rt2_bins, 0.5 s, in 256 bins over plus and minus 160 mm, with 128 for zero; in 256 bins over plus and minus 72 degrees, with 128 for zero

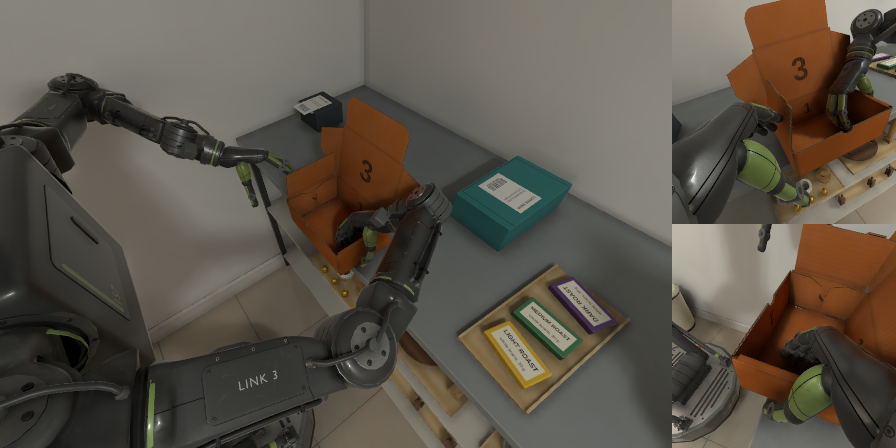R 485 -61 846, -47 -1 -88, -1 100 0, 63, tips 15 8 125, 21 85 125, 4 86 125, -13 86 121, -28 88 109. L 413 147 936, 16 -50 -85, -96 11 -25, 96, tips 15 7 125, 22 -107 124, 4 -101 125, -13 -101 121, -28 -101 104. Base. Camera 249 -404 1428, 34 56 -75, 81 -58 -7

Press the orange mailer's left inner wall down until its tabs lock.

0 127 128 126 128 116 128 89 128 128 128 128 128 128 128 128 128 128 127 129 128 128 128 147 128 129 132 122 95 100 128 118 128 127 143 129 128 143 128 128 142 128 128 134 131 128 128 128
